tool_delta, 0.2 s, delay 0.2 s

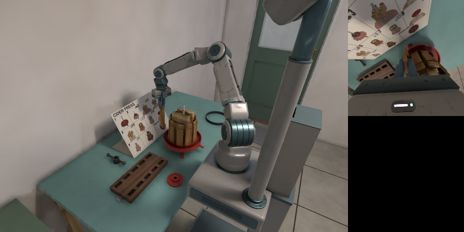R -68 638 1144, 0 100 0, 86 0 52, 11. Base. Camera 894, 1 53 85, 100 -1 0

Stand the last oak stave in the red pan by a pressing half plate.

R518600499500500450489 B500500500
